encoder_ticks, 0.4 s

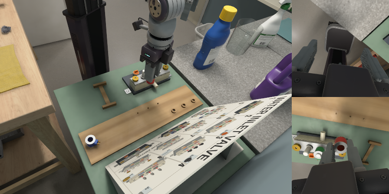R joints 21 34 29 89 -1 28 -12, 441 -334 136, 0 -1 -100, -13 -99 1, 28. L joints -22 23 30 97 0 31 22, 411 49 186, 0 0 -100, 0 -100 0, 94. Torso joints 845. Base. Camera 580 -714 536, -22 57 -79, 87 49 11
2282,2433,2374,3062,2037,2367,1906,28,1800,2304,2386,3152,2047,2400,2297,94,845,0,0,2048

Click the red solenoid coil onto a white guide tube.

2148,2372,2409,3140,2052,2320,1543,0,1801,2304,2386,3152,2047,2399,2296,94,845,0,0,2048
